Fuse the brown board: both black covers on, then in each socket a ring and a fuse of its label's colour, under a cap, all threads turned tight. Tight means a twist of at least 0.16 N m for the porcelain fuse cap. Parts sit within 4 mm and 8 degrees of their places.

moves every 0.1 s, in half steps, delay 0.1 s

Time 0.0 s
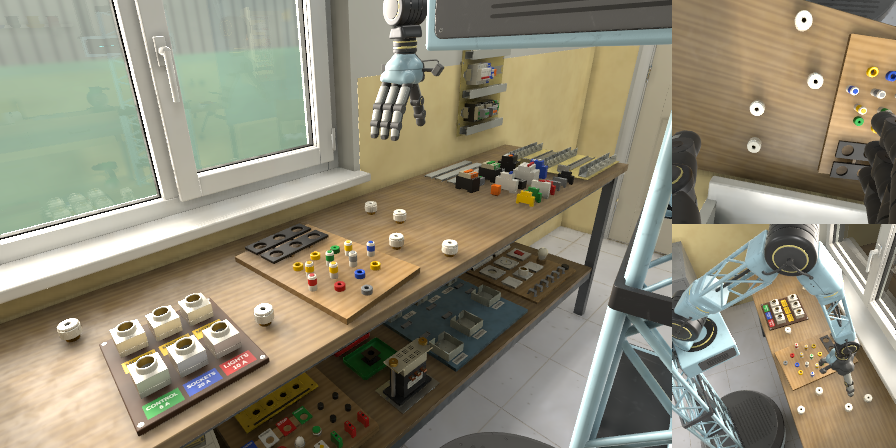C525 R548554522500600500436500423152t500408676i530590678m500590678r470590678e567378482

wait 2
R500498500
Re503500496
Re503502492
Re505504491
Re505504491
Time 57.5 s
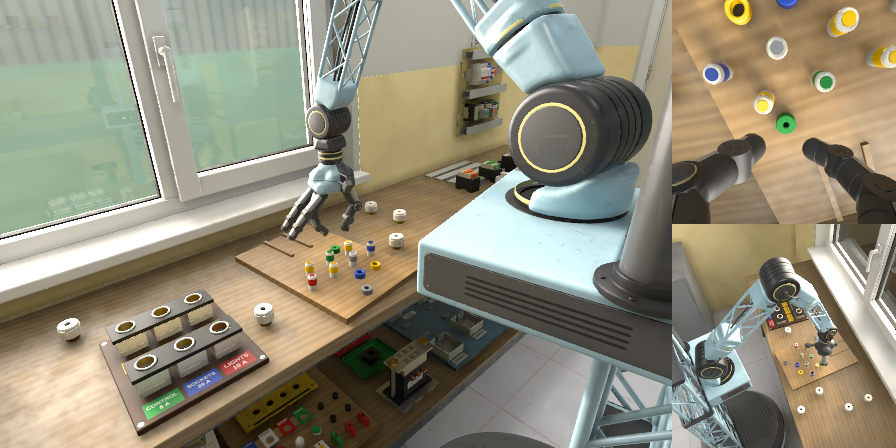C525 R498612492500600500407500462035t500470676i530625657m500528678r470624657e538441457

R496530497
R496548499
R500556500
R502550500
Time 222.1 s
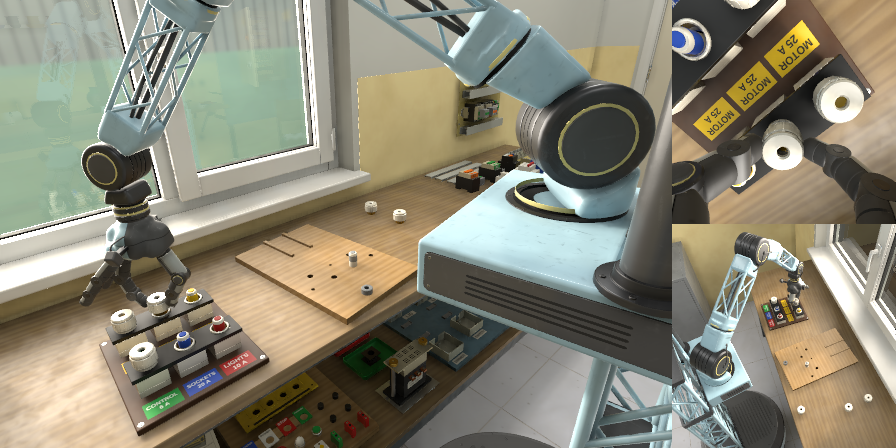C525 R408612418500600500402500518033t500470675i530625657m500526678r470625657e487459404

R494498501500606500500
R496498501500606500500
R496498501500604500500
R496498503500602500500
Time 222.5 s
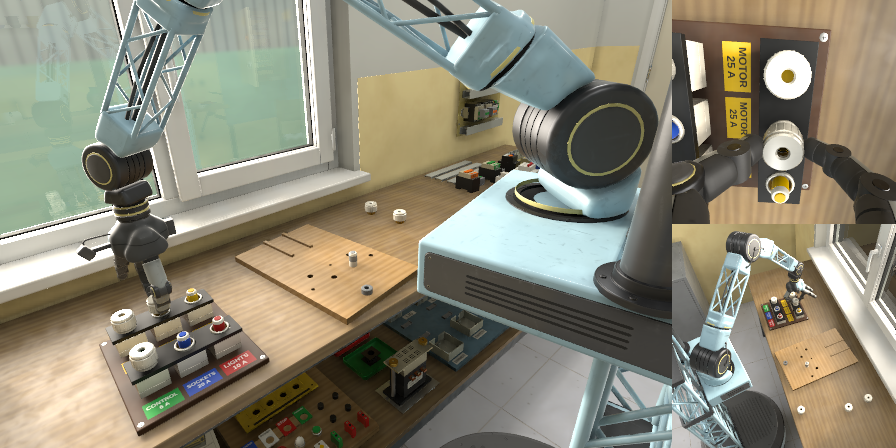C525 R409612418500600500444500583033t500470675i530625657m500527678r470625657e485460393

R496498503502602500500t500502502m500496500
R498498502502602500500t500503502m500495499
R498498502500602500500t500504503m500493499
R500500502500602500500t500506501m500490498
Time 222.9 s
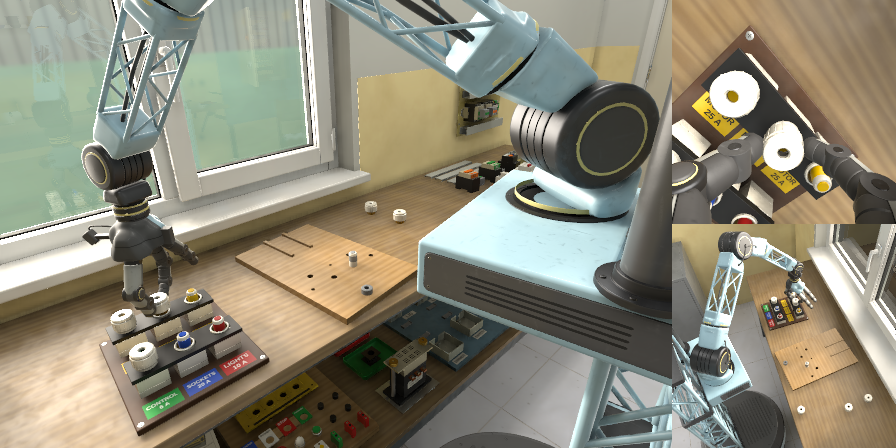C525 R408612418499600500516500599034t500469677i530625657m500527679r470625657e483462382

R502502502500600498500t500508499m500488497
R502502500500598498500t500509497m500487496
R502502500500596500500
R502502500500596500500t500501497m500497498
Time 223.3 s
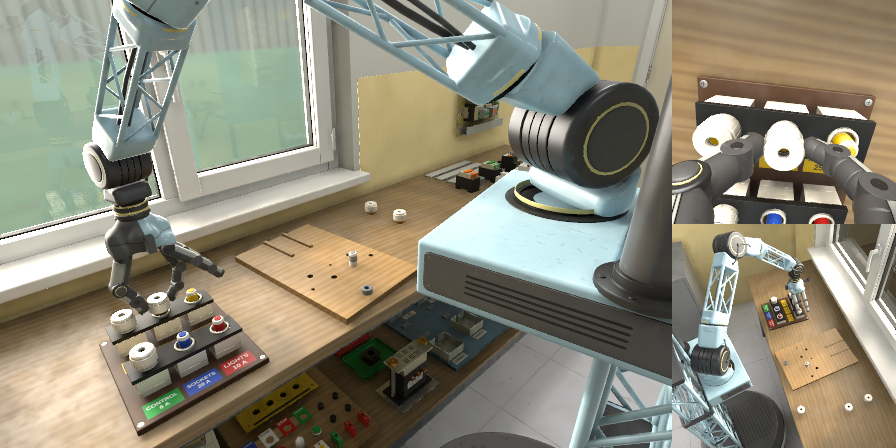C525 R408612418500600500579500561033t500470678i530625657m500527679r470625657e482466373

R502500500500596500500t500502495m500495497e493528449
R502500500500594498500t500502495m500493497
R502500498502588498500t500504494m500490496
R500500498502572500500t500506496m500488496
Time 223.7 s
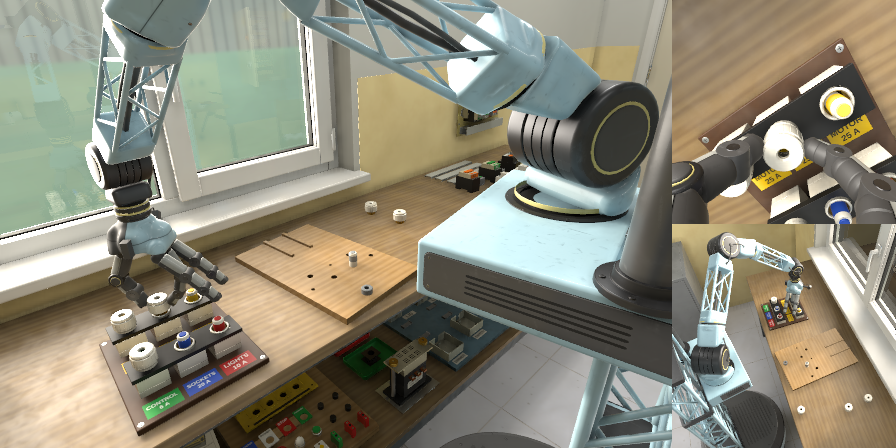C525 R409612418500600500600500495035t500470674i530625657m500527678r470625657e480472363

R500498498500550502500t500508499m500486497
R500498498500524500500
hold
Rt500501503m500497499
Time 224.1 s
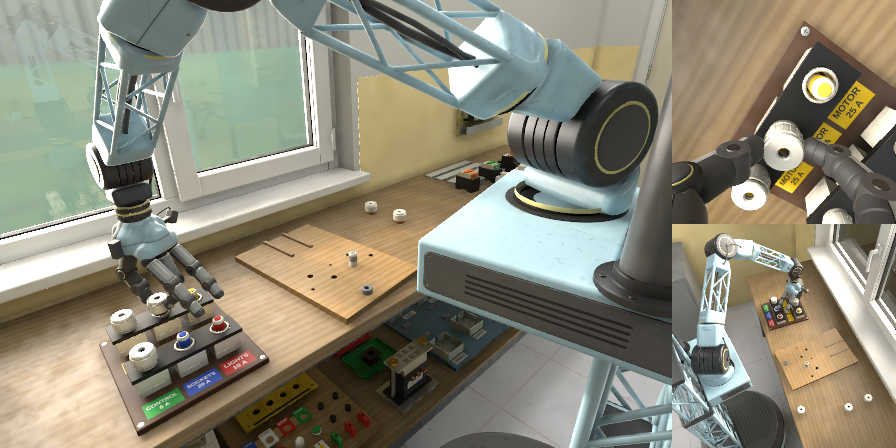C525 R409612418500600500594500465033t500471674i530625657m500527679r470625657e480474358

Rt500501504m500495498
Rt500501502m500496499
R500502498t500501499m500498500
R498500498500496500500t500501497m500499500
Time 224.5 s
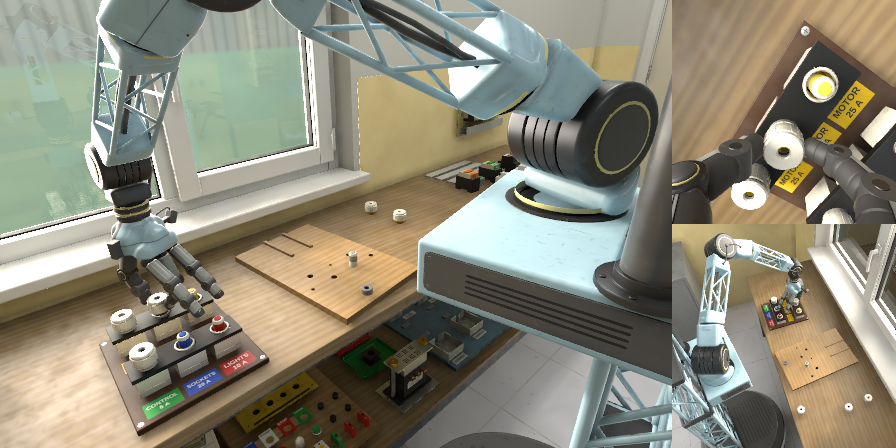C525 R409612418500600500594500465035t500470677i530625657m500528679r470625657e480475357

Rt500500497m500501500
R500496500500490500500t500499498
R500494502498466500500m500501500
R500492502498440500500t500496500m500504500
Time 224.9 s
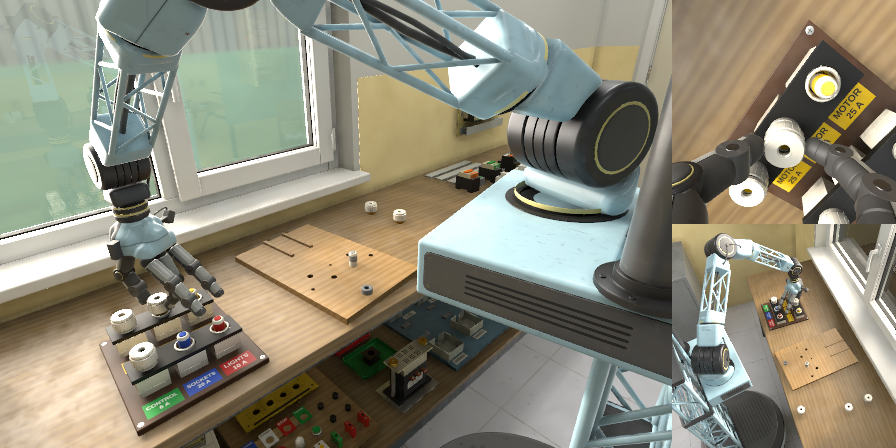C525 R409612418500600500596500472037t500469674i530625657m500529679r470625657e480474358

R499490504500420500500t500494500m500506499
R500488502500410500500t500495501m500505499
R500492502500406500500m500502499
R497496504500404502500
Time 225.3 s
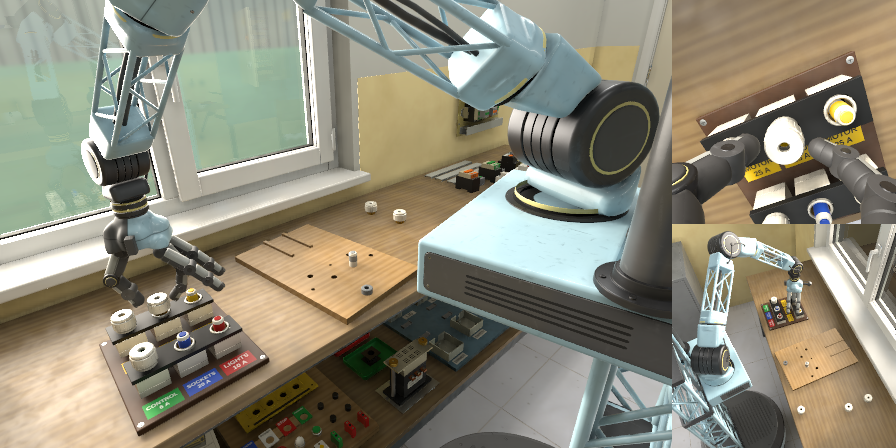C525 R409610418500600500595500532047t500464675i530625657m500534678r470625657e481469365

R500500500500404500500t500500501e507482541
R500500500500402500500
R500500500498400500500
R498498502498400500500
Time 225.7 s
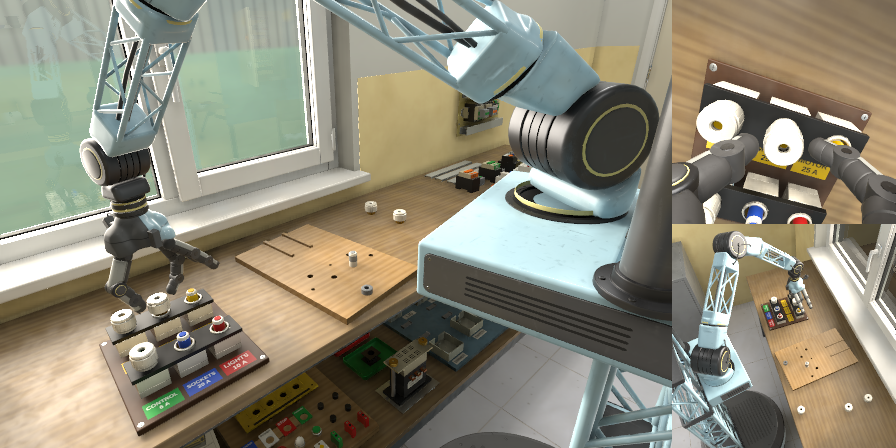C525 R408610418500600500549500587047t500464676i530625657m500534678r470625657e483464374

R498498500500402500500
R498500498500402500500
R500498498498400500500e506488543
R500498500498398500500
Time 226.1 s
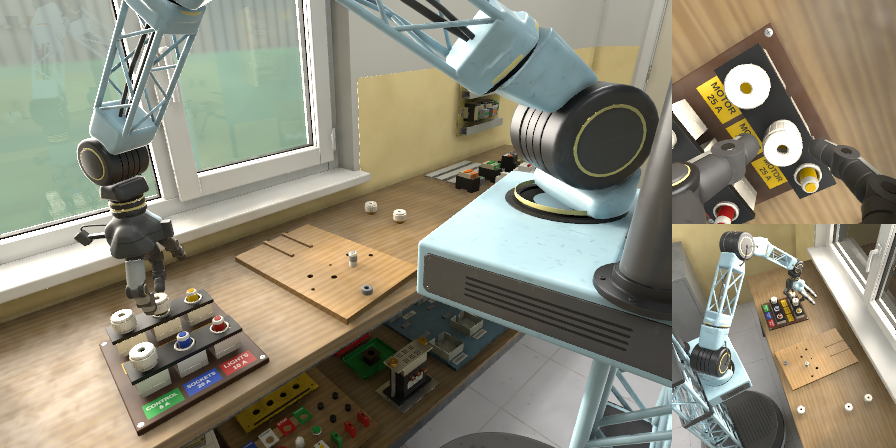C525 R408610418500600501477499597047t500464676i530625657m500534678r470625657e484461385

R500500498498398502500
R500500500500396502500
R500498500500396500500
R500498498500396500500
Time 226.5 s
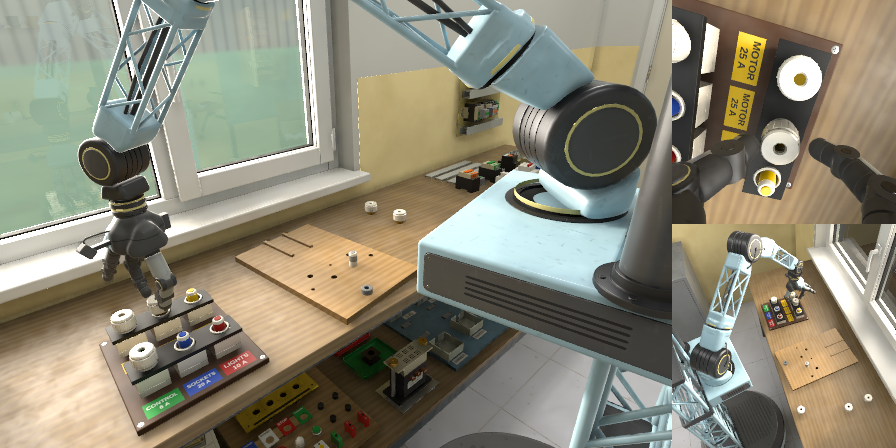C525 R408610418500600501416499554047t500464676i530625657m500534678r470625657e486459395

R500500500498396500500
R502498500498396500500
R502498500498396500500
R502500498500396500500
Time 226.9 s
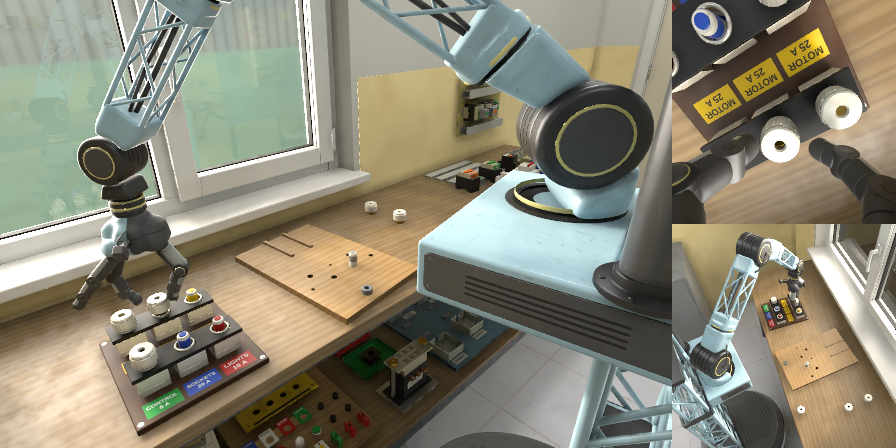C525 R408609418500600500402500479047t500464676i530625657m500534678r470625657e488458407

R502500500500396500500
R502500500498398500500
R502498500498398500500
R500500500498398502500
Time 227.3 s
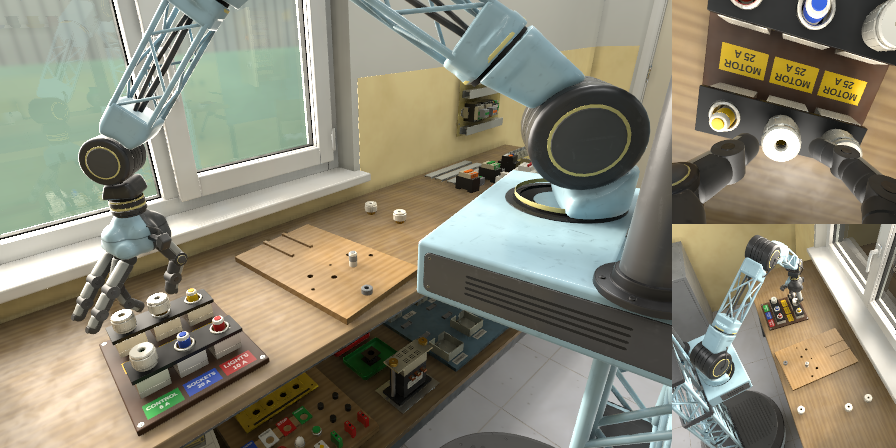C525 R408609418500600500445500416047t500464676i530625657m500534678r470625657e490459418

R500500500500398502500e508510543
R502500502500400500500
R502498500500400500500
R502498500498402500500
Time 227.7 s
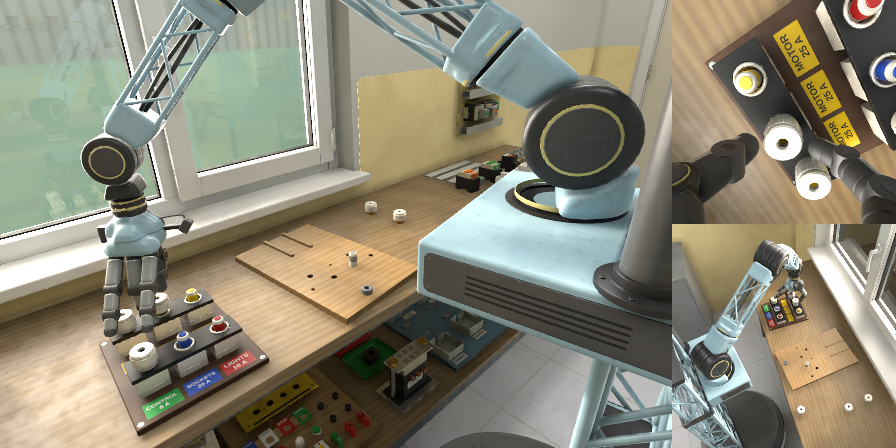C525 R408609418500600500518500402047t500464676i530625657m500534678r470625657e492461428

R502500500498404500500
R500502502498404502500
R500502502500404502500
R502506502500406500500
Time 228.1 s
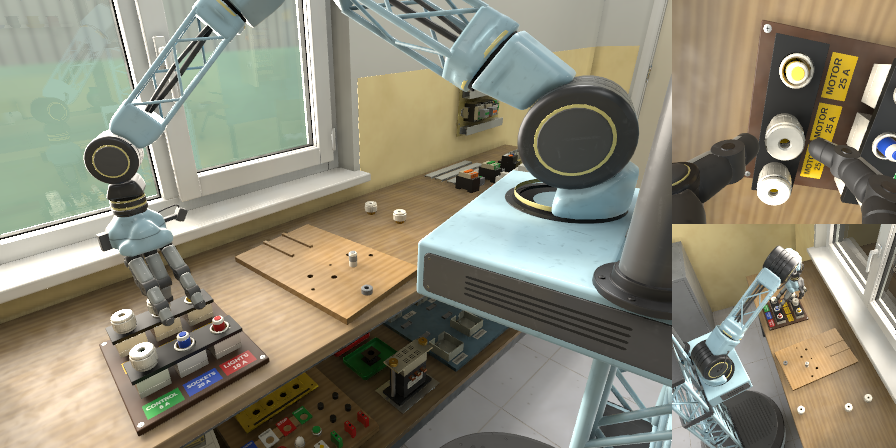C525 R408609419500600500579500439047t500464676i530625657m500534678r470625657e494465439

R500508500500416500500
R500510500500432500500
R500508500500454502500
R500504500500480500500
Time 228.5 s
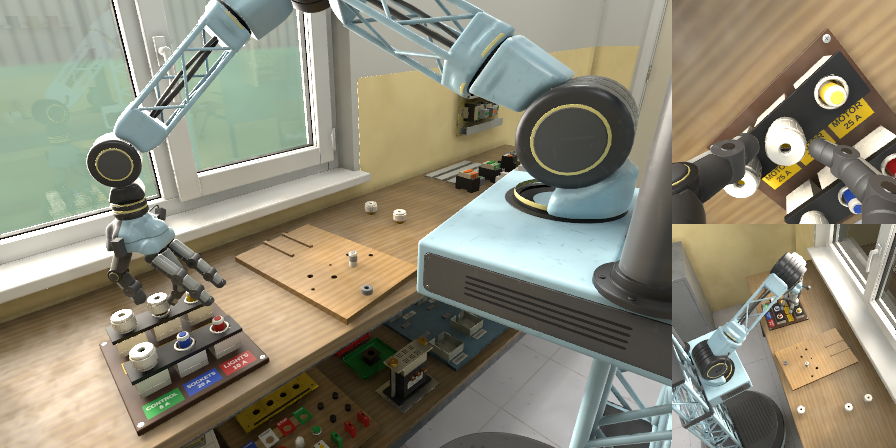C525 R408611419500600501600500492047t500464676i530625657m500534678r470625657e495471446

hold
hold
hold
Rt500509500m500493502
Rm500484496
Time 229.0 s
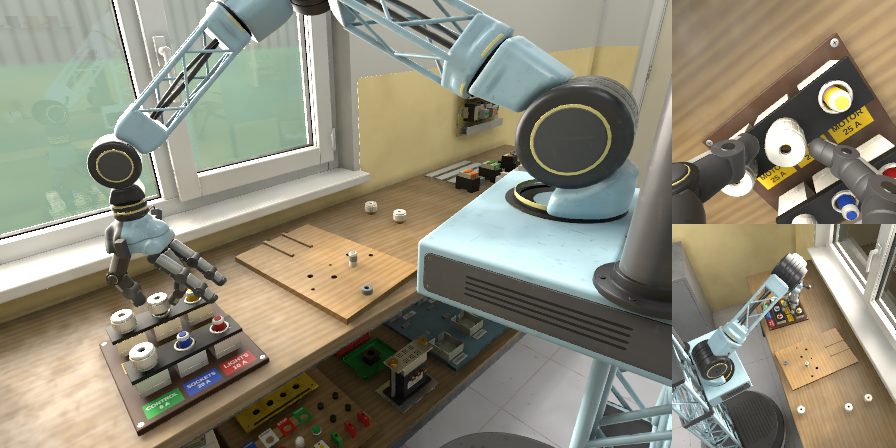C525 R408611419500600501600500496047t500464676i530625657m500534678r470625657e495472447

Rm500484496
Rm500484495
Rt500505500m500484495
Rt500508500
Rt500511499
Rt500513498
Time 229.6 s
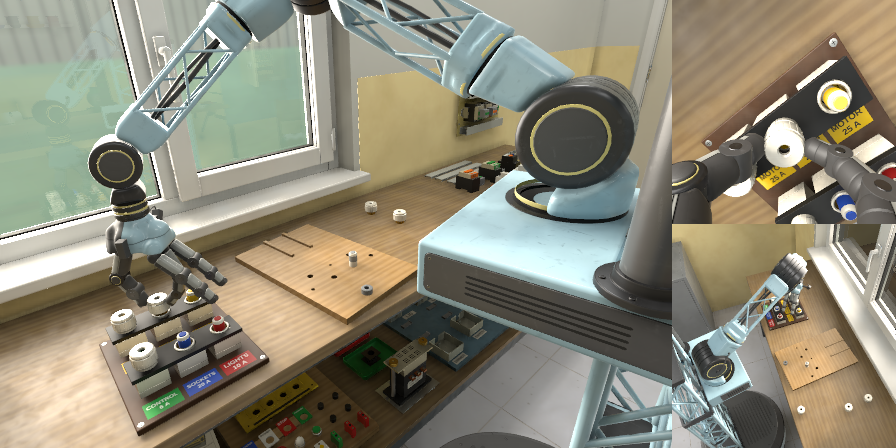C525 R408611419500600500600500496034t500471677i530625657m500528678r470625657e495472447

Rt500514497
Rt500514495
hold
R502500500
R502500500498504500500
R502500500500528500500
R502500500500554500500
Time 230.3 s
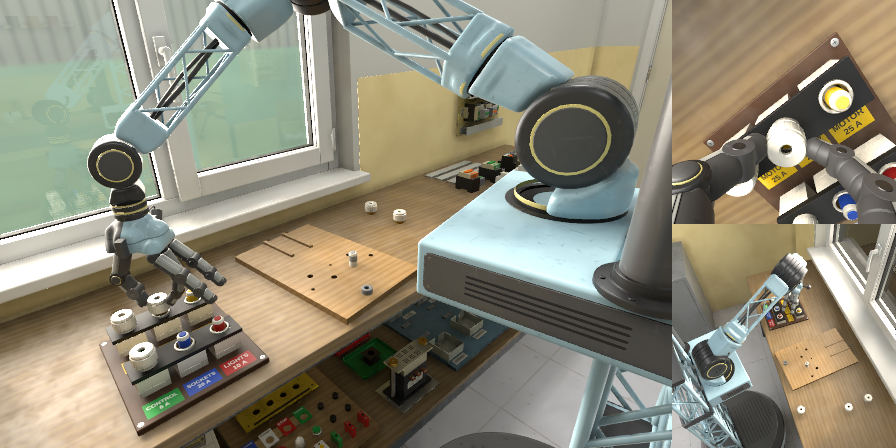C525 R408611419500600500600500495033t500473677i530625657m500530678r470625657e495472448

R502500498500576498500
R502500498500590498500
R500500498500598500500
R501500496500600500500
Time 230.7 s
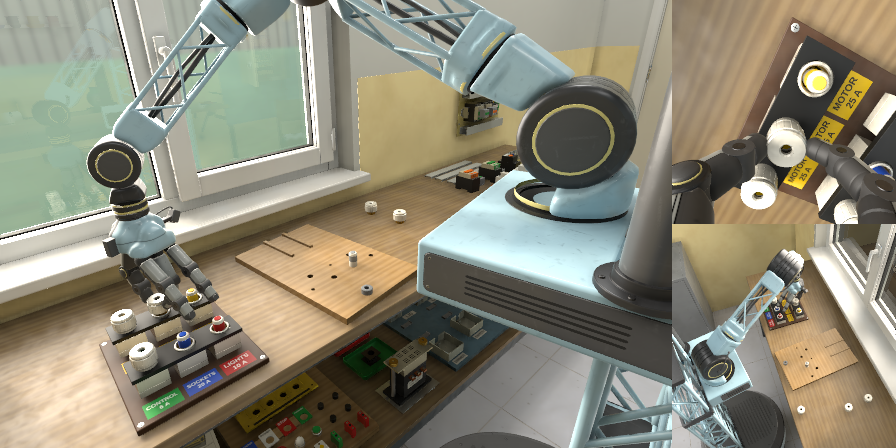C525 R408611419500600500584500446033t500473676i530625657m500530678r470625657e494468441

R501500496500600498500
R499500496500600498500
R499500496500602500500
R499500496500602500500
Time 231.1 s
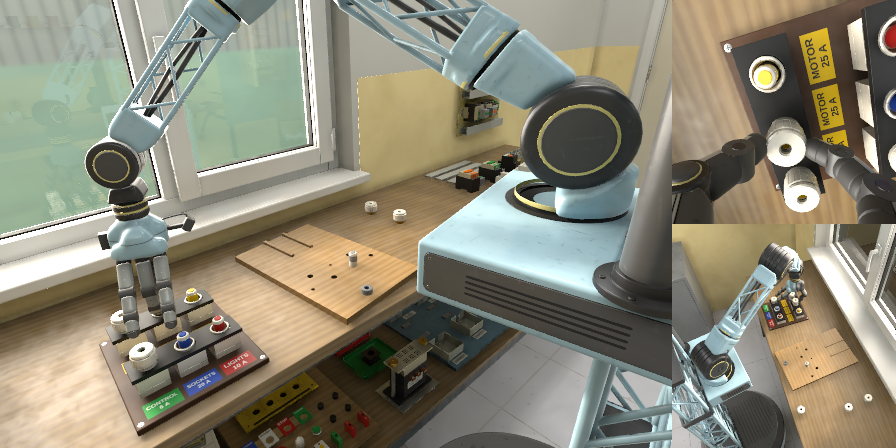C525 R408611419500600500517500401032t500473676i530625657m500529678r470625657e491463429

R499500496500602500500
R497500496500602500500
R497500496500604500500
R497500496500606500500t500501499
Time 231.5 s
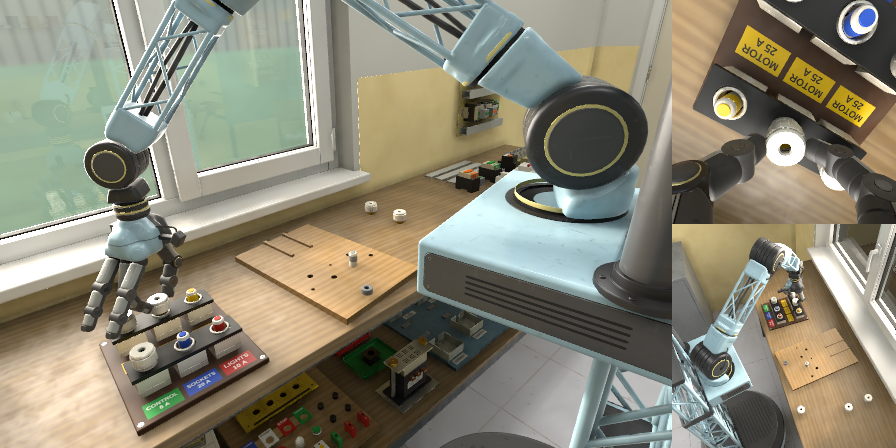C525 R409611419500600500445500417032t500472676i530625657m500528678r470625657e489460419

R495500495500606500500t500502498
R494500497502606500500t500504498
R498500500502606500500t500509497
R500500500500606500500t500514496e490500440
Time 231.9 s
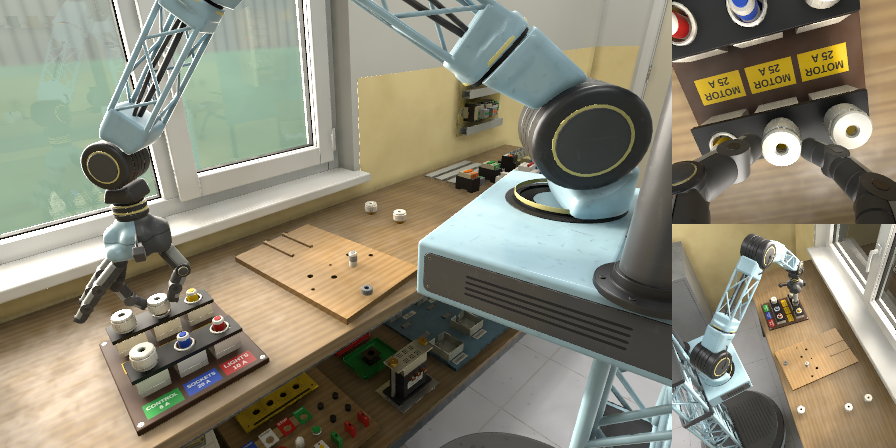C525 R408612418500600500404500470033t500468676i530625657m500524677r470625657e488459410

R500500498500606500500t500519495
R498500498500606500500
R498500498500604500500
R496500499502604500500t500505500
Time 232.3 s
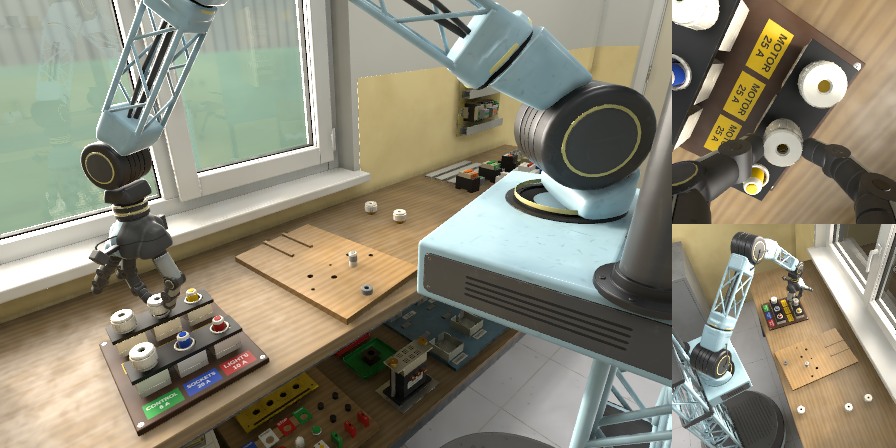C525 R409612418500600500412501547032t500471676i530625657m500526677r470625657e486460398

R496500499502606500500t500507499
R496500499502606500500t500509499
R498502500500602500500t500513497
R498500500502600500500t500515496
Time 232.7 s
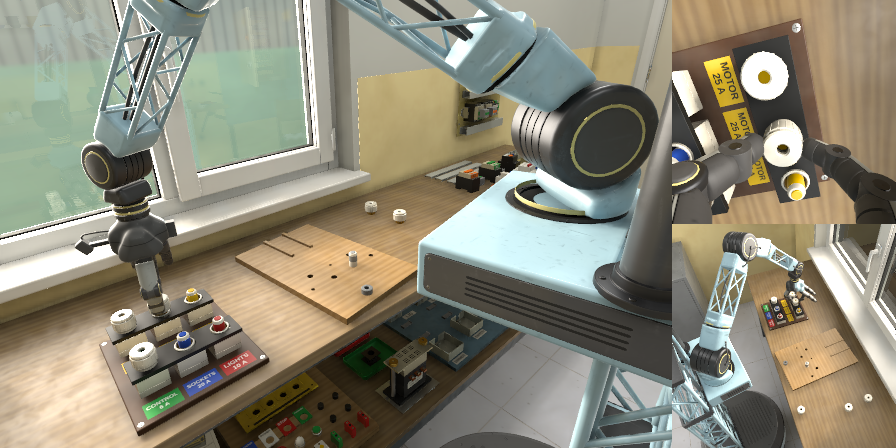C525 R409612418501600500469500595032t500470677i530625657m500525677r470625657e484461387

R496502499502602500500t500517495
R498502500502602500500
R498500502502600500500
R498502502500600500500
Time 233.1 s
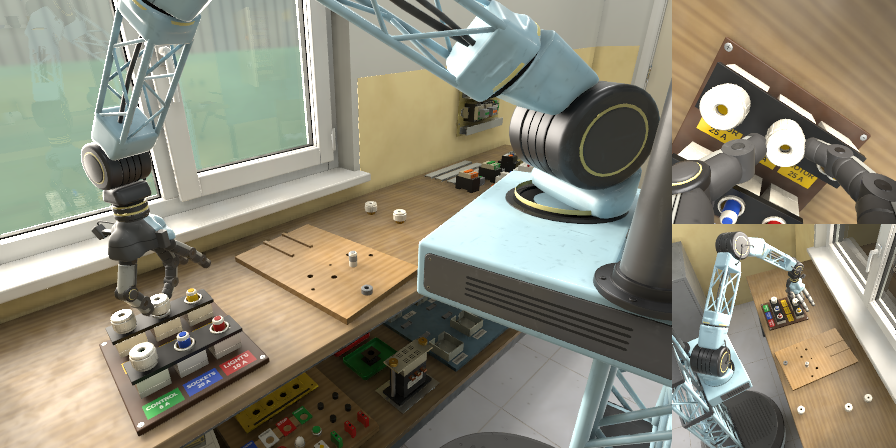C525 R409612418500600500542500591031t500473677i530625657m500528677r470625657e483464377

R500502502500600500500
R500500502502598500500e493526449
R500500502502596500500
R502502500502594500500
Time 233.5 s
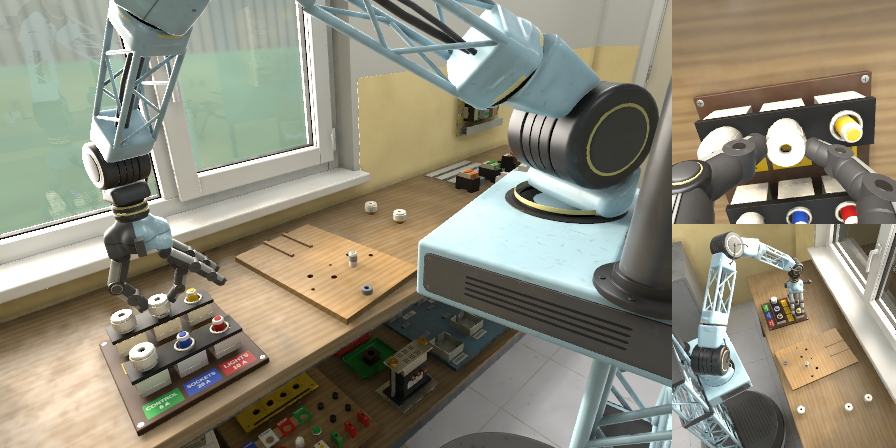C525 R408612418500600500592500539031t500474677i530625657m500528678r470625657e481469367

R502500500500586500500
R502500500500572500500
R500500500500552500500
R500500498500526500500
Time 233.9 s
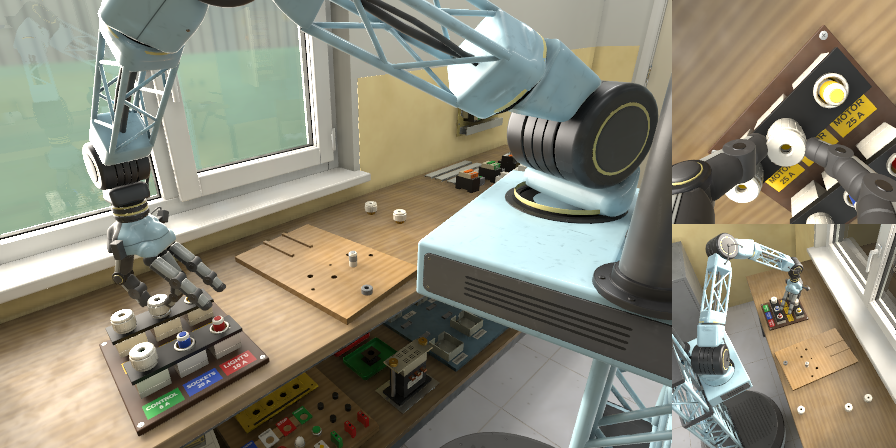C525 R408612418500600500597500477031t500474677i530625657m500528678r470625657e480474359

R500500498500508500500
hold
hold
Rt500500499m500490497
R502500498500496502500t500500499m500497500
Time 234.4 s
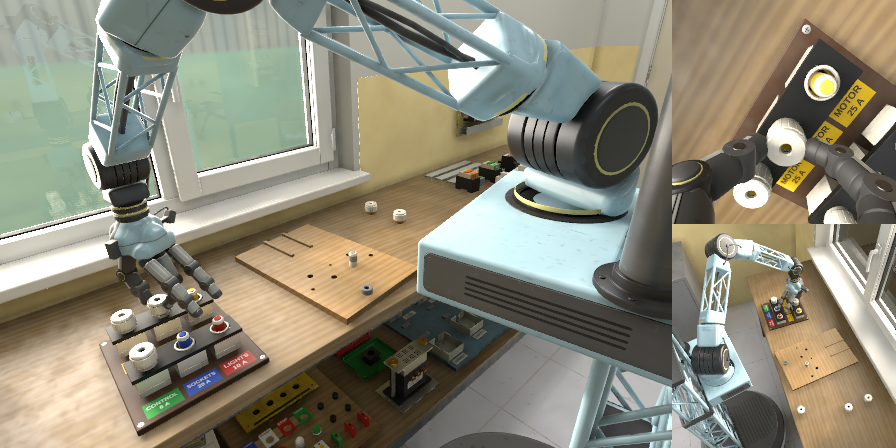C525 R408612418500600500594500465031t500474677i530625657m500528678r470625657e480475358

Rt500499500m500501500
R500498500500494500500
R498496500500472500500t500501500m500502500e501496504
R500492500500446500500t500500499
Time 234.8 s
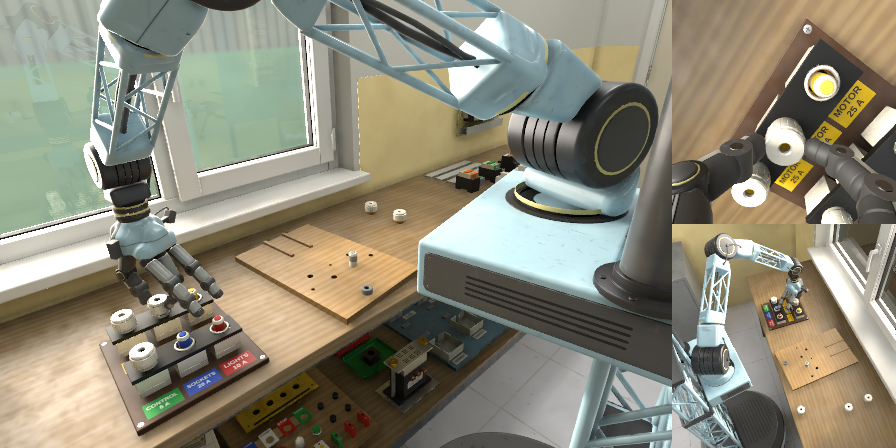C525 R409612418500600500594500467035t500471677i530625657m500529678r470625657e480474358

R502490502500426500500t500497500m500504500
R502490502500412500500t500491499m500508500
R500494502500406500500t500491499
R500496500500404500500t500494499m500503500
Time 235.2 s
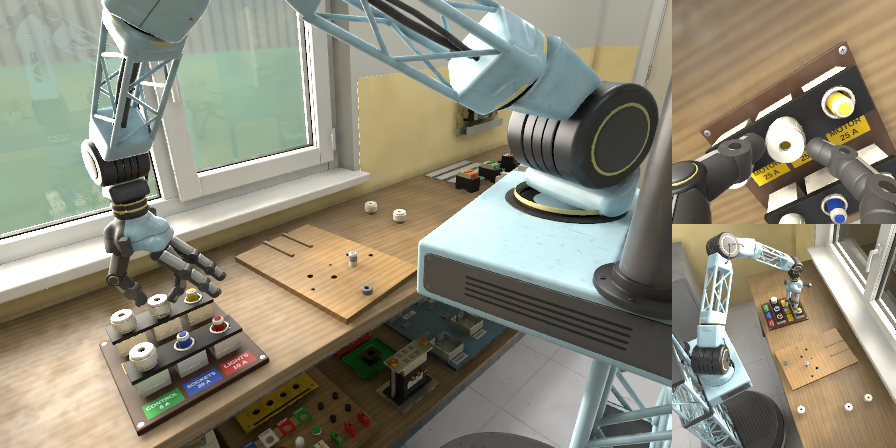C525 R409610418500600500596500526045t500467676i530625657m500535678r470625657e482468366

R500498502500404500500t500498500m500499500
R500498502498402500500t500501500m500497500
R500500500498402500500t500501500m500497500e504482543
R500500500500402500500
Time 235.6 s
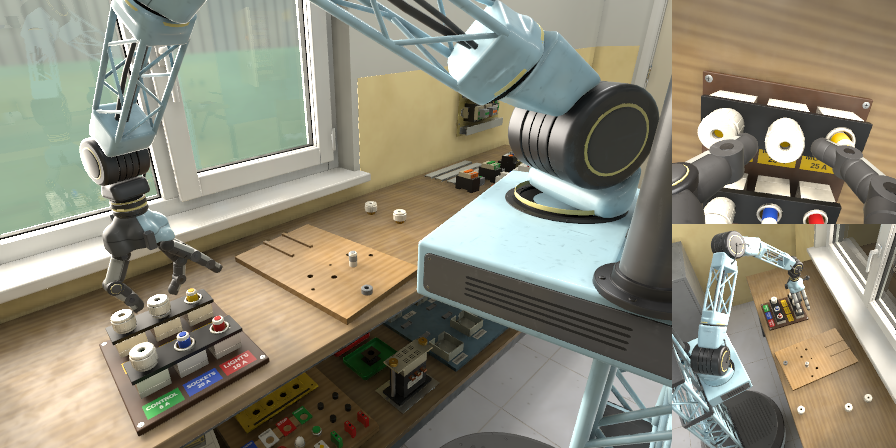C525 R408610418500600500562500578050t500463676i530625657m500536678r470625657e483465374

R500498500500402500500
R500498502498402500500
R500500502498400500500
R498500500500398502500
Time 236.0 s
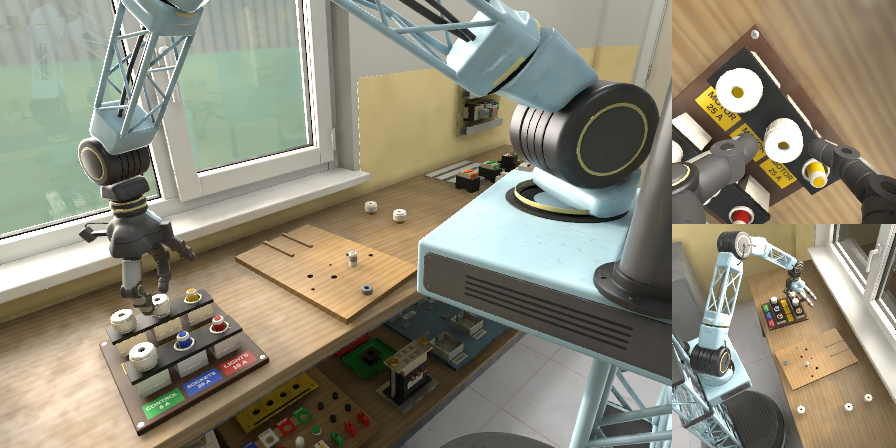C525 R408610418501600500493500600048t500463676i530625657m500534678r470625657e484461383

R500500498500396502500
R500500500498396500500
R500500500498398500500
R500498500498398500500
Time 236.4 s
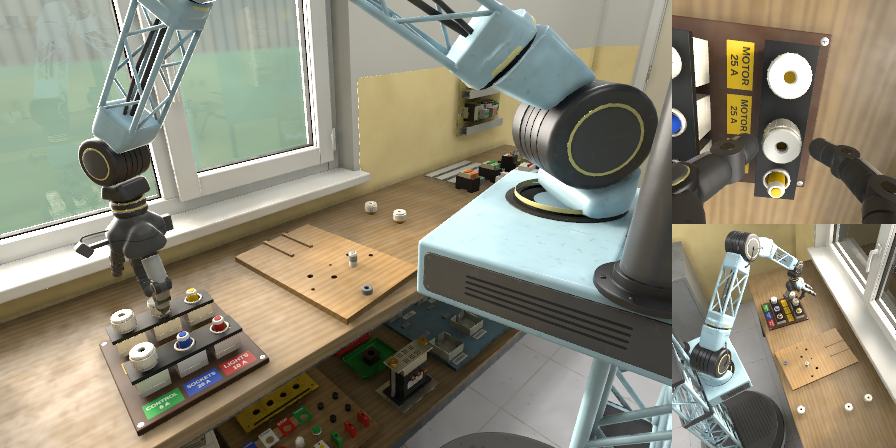C525 R408610418500600500425500566048t500463676i530625657m500534678r470625657e486459394

R502498500500396500500
R500498500500396500500
R500500500498396500500
R500500500498396500500e508502547
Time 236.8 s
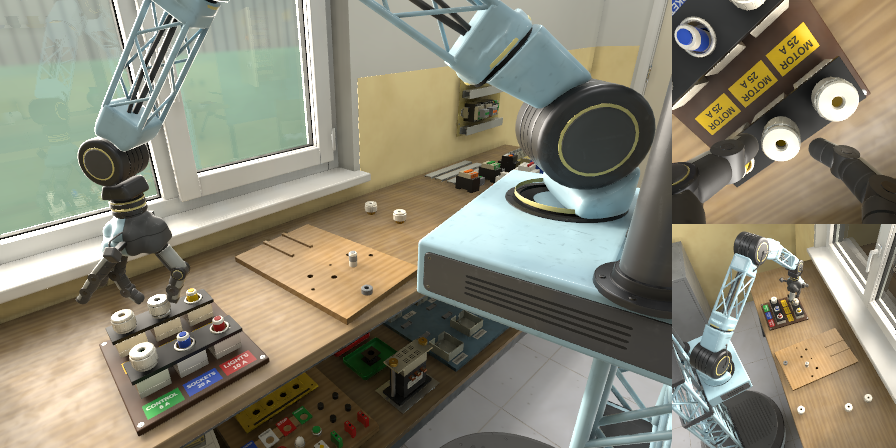C525 R408610418500600500400500495048t500463676i530625657m500534678r470625657e488458405

R502500500498396502500
R502500498500396502500
R502500500500398500500
R500500500500398500500
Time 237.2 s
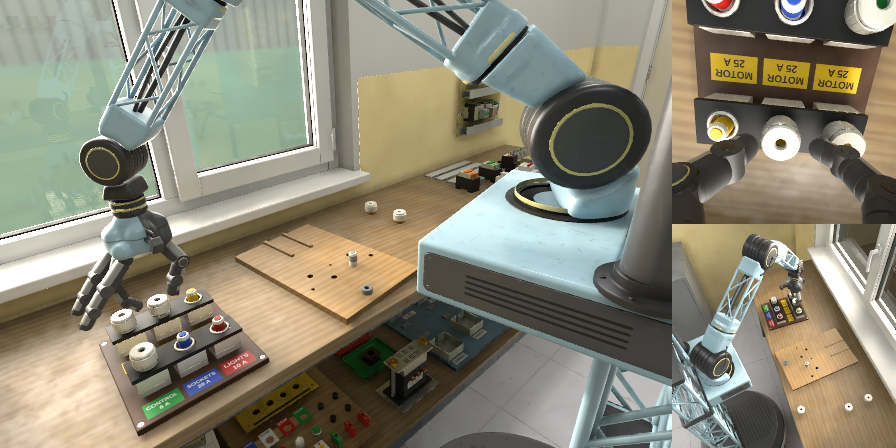C525 R408610418500600500433500426048t500463676i530625657m500534678r470625657e490459416

R500500500498398500500
R502500502498398500500
R502500502500400500500
R500500500500402502500
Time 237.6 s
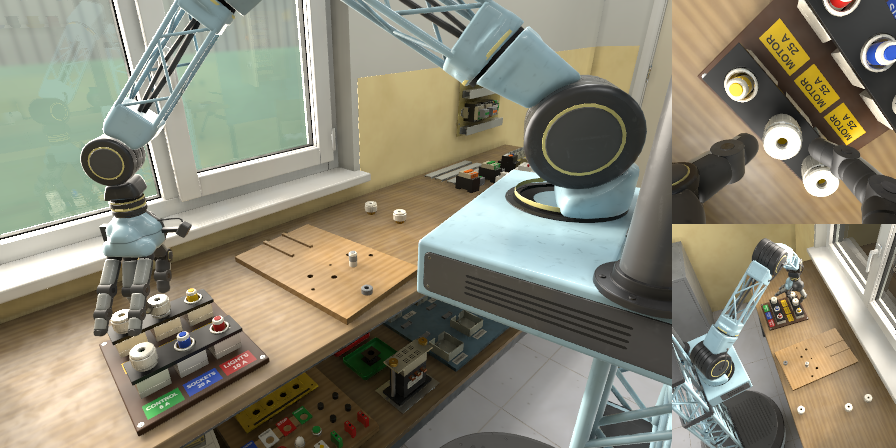C525 R408610418500600500503500400048t500463676i530625657m500534678r470625657e491461427

R502500500498402502500
R502504502498402500500
R500508502500404500500
R500512500500420500500
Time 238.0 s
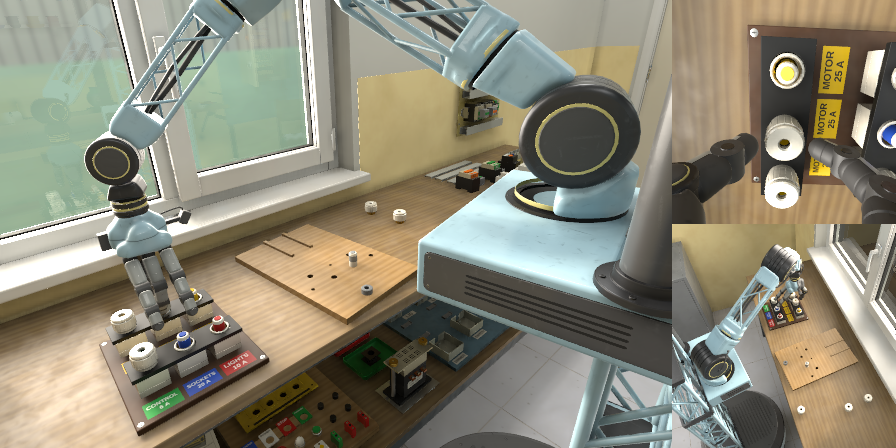C525 R408610419500600500570500428048t500463676i530625657m500534678r470625657e493465438

R500510500500440502500
R502506500500468502500
hold
hold
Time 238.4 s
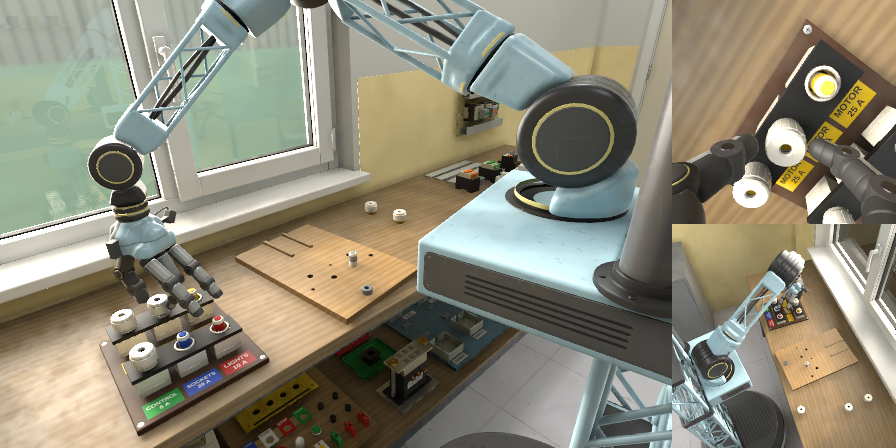C525 R408612419500600500594500467048t500463676i530625657m500534678r470625657e494469444

hold
Rt500510500m500490500
Rm500485496
Rm500484496
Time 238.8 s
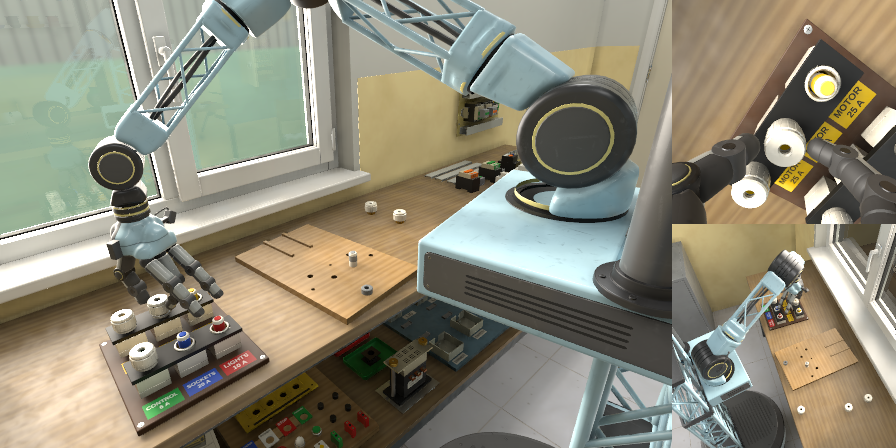C525 R408612419500600500594500466040t500467676i530625657m500530678r470625657e494469443

Rm500484495
Rt500505500m500484495
Rt500508499
Rt500510499
Rt500512498
Rt500514497
Rt500514495
R500500500
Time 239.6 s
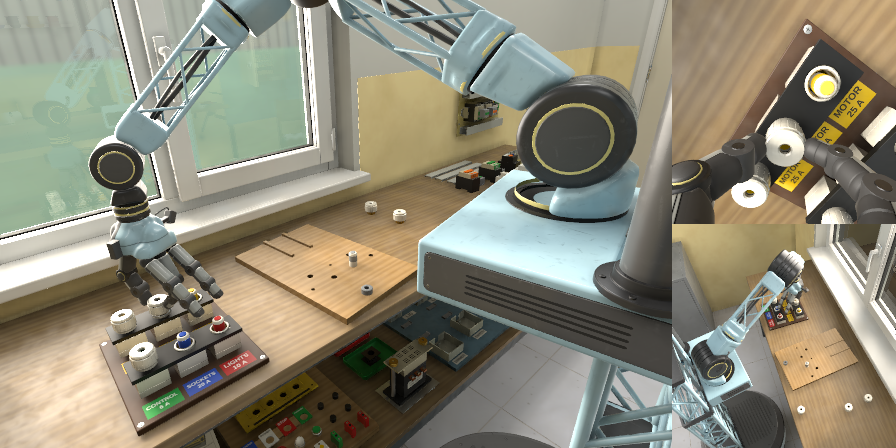C525 R408612419499600500594501466032t500473677i530625657m500528677r470625657e494469443

hold
R500500500498504498500
R500500500500526498500
R500500500500554500500
R500500498500578500500
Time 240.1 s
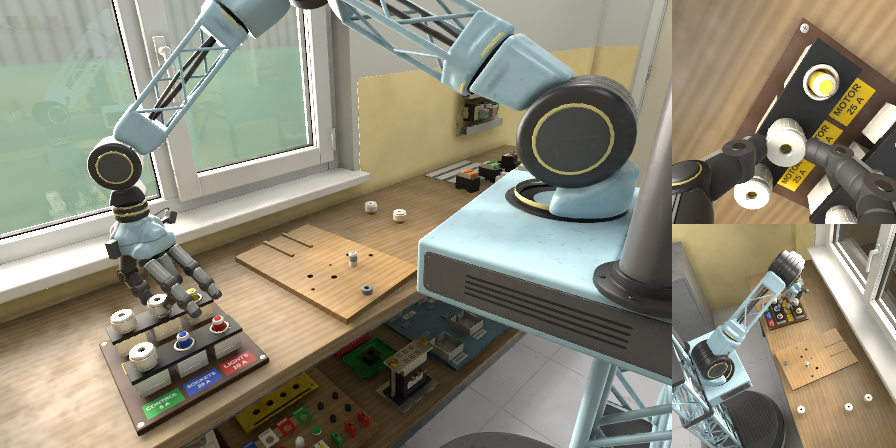C525 R408612419500600500591500459032t500474676i530625657m500528677r470625657e494469443

R500500498500592500500
R500500498500596500500
R501500496500598500500
R499500496500598498500
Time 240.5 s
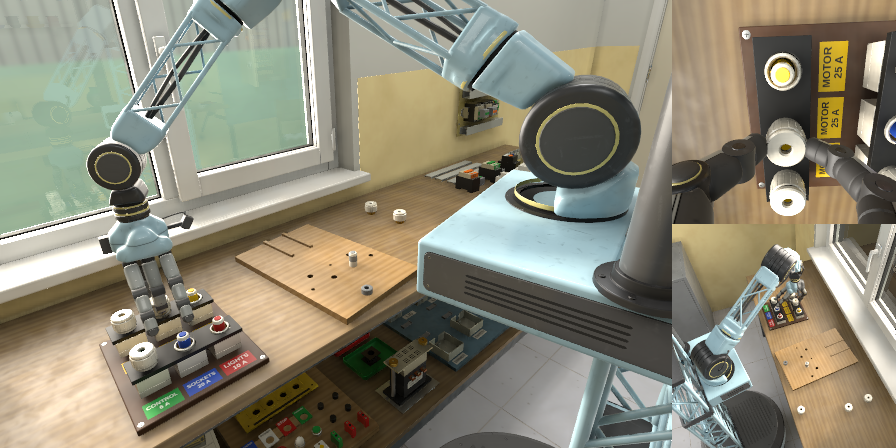C525 R408612419500600500549500413032t500473676i530625657m500528677r470625657e492465435

R499500496500600498500
R497500496502602500500
R496500497502602500500e488488438
R496500497500602500500t500501500
